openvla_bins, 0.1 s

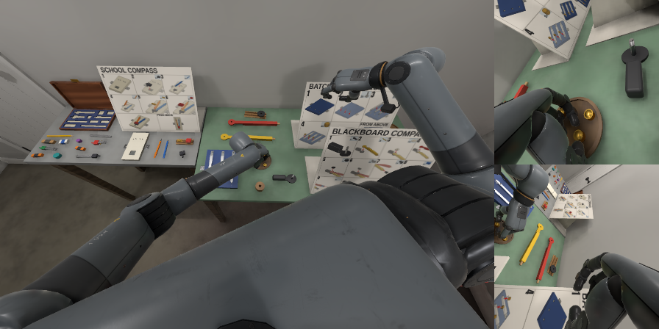R 310 -237 582, 11 6 99, -92 -38 12, 11, tips 18 27 108, 26 65 109, 6 44 74, -13 40 66. L 50 -10 790, -9 55 83, -75 51 -42, 11, tips 17 -27 108, 26 -66 109, 6 -44 75, -13 -40 66. Base. Head -24 61. Camera 696, 0 -48 -88

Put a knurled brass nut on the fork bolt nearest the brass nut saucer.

128 128 128 128 128 128 30 128 128 128 128 128 128 128 128 128 128 128 128 128 128 128 128 128 128 26 128 126 129 128 130 128 128 128 128 128 128 128 128 128 128 128 128
